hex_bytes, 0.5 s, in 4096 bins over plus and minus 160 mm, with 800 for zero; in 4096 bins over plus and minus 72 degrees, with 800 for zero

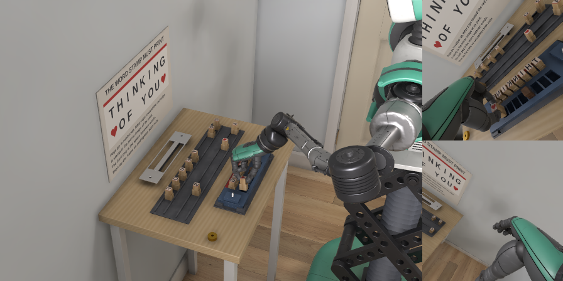R 243 661 1636, 0 100 0, -93 0 38, 96, tips 15 -12 123, 21 106 124, 4 106 125, -13 107 122, -28 104 102. L 92 1034 1194, -6 98 -17, 92 -1 -39, 4, tips 15 -34 124, 16 -60 125, 7 -45 63, -10 -43 56, -22 -42 51. Base. Camera 1939, 0 60 80, 100 0 0

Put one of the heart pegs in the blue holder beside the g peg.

8008008008008008000008008008008008008008008008008008008008008008008327E284380280E7EAFFF800800800800800800800800800800800800800800800800800800
